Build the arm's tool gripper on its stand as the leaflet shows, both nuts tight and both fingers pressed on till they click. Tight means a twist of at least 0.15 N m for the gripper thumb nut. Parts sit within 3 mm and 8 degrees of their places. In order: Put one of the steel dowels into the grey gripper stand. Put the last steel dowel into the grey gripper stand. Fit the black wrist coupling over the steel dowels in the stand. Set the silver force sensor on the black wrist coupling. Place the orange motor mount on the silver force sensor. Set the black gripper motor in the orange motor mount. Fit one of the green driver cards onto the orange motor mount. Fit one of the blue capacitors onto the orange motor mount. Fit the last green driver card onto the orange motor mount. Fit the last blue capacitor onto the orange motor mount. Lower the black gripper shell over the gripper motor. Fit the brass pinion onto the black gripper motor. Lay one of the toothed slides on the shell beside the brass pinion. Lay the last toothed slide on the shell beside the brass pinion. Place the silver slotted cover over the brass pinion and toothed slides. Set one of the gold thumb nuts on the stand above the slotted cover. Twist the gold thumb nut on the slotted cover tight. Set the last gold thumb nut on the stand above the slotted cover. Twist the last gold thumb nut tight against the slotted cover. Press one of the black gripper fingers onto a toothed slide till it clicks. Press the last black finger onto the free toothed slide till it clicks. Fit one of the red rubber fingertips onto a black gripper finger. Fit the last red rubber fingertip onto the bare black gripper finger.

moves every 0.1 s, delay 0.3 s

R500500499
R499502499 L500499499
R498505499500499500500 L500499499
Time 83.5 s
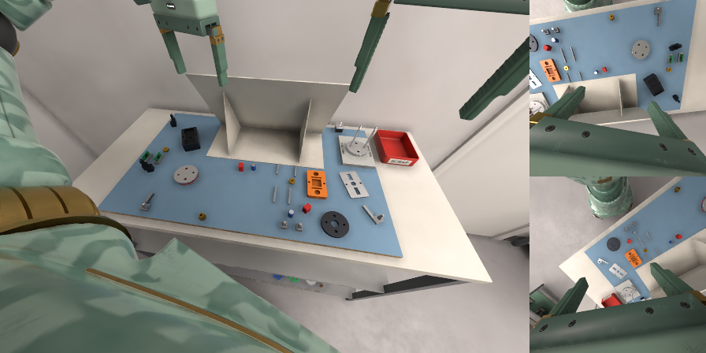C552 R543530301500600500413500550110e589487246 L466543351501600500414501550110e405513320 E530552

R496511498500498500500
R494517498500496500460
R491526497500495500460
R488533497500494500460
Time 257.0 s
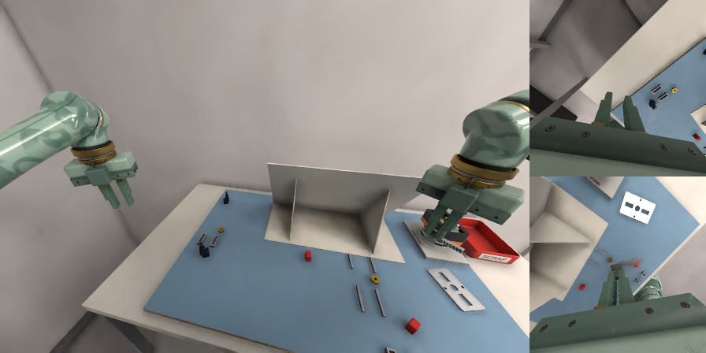C531 R588572314500600500556500417006e634538261 L410575338501600500593499538020e387544273 E492531

R555499542501524499500e492491517
R554502544501524499500e487490523
R554509545501524499500e484493530
R551517544501523498500e479498536
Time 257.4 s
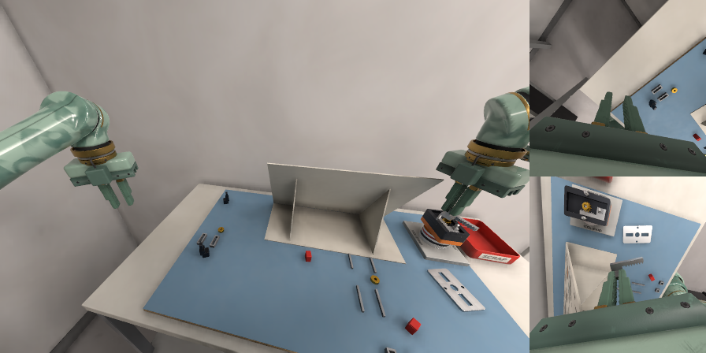C531 R610571329500600499524499403006e633538263 L410575338501600500593499538020e387544273 E492531

R542526537501518498500e479503535
R532533528501514498500e480507529
R520534517501509499500e486512520
R510530508501504499500
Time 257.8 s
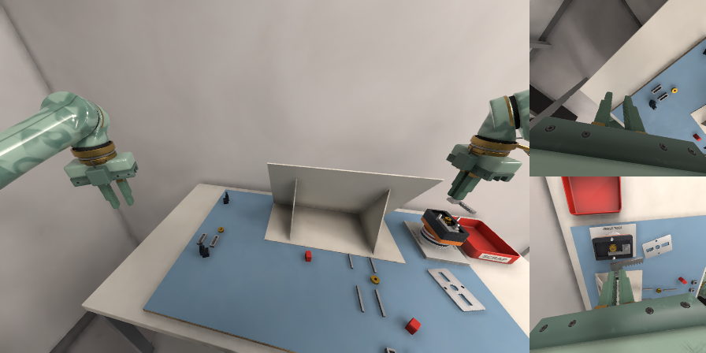C531 R631576347500600498491498400006e626535275 L410575338501600500593499538020e387544273 E492531

R504522503
R502512501
R501505499
hold
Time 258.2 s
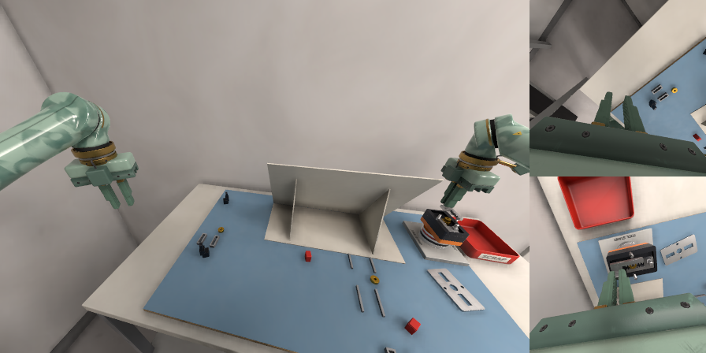C531 R638590354501600499481499402006e620539284 L410575338501600500593499538020e387544273 E492531

hold
hold
R500500500
R499500500
R498501500499500497500
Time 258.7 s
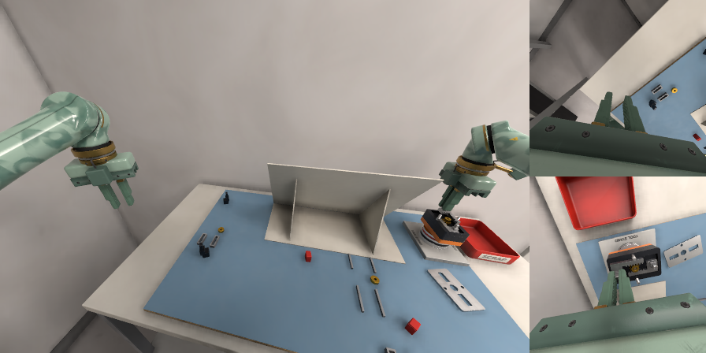C531 R639593354501600499480499402006e621541284 L410575338501600500593499538020e387544273 E492531

R498502500498500492500
R498502500498500488500
R499503500498500488500
R499503500498500489500
R499503499498500493500
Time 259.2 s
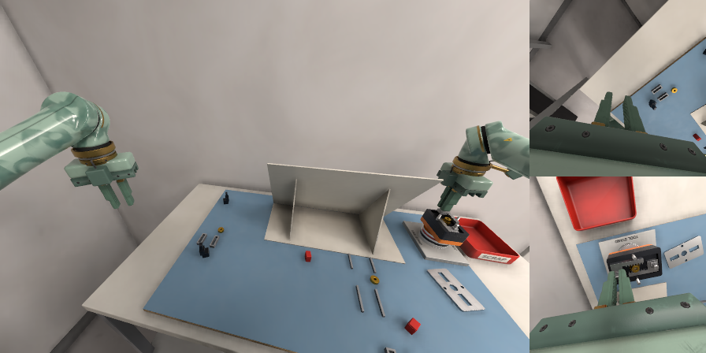C531 R638593354506600498480499402006e620541284 L410575338501600500593499538020e387544273 E492531

R499502499
R500500499501500502500
R499499500502500507500
R500499500502500510500
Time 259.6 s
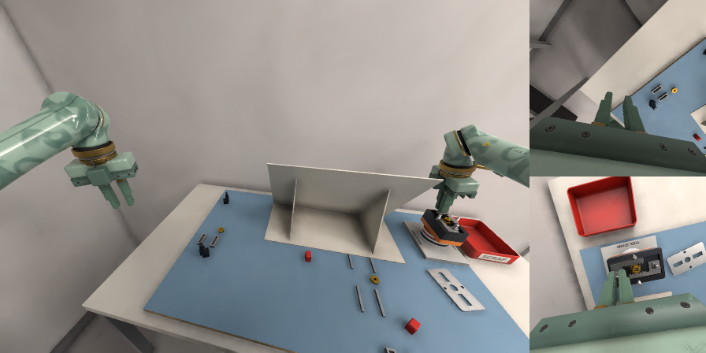C531 R638595354521598495481499402006e620541284 L410575338501600500593499538020e387544273 E492531

R501500499502500511500
R502501499502500510500
R502501499502500508500
R501502499501500504500
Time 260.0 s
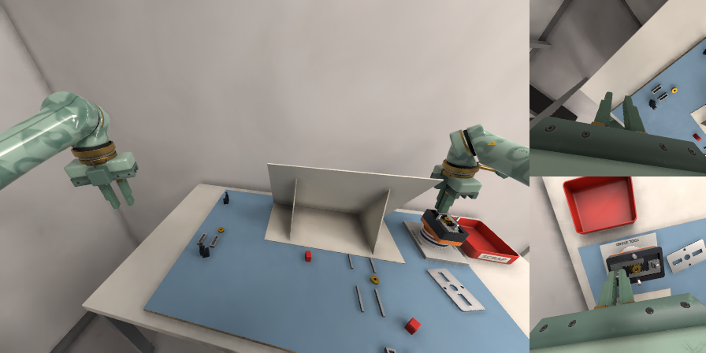C531 R638595355513599497480499402006e620542284 L410575338501600500593499538020e387544273 E492531

R501502499
R500501500500500500500
hold
R500500499
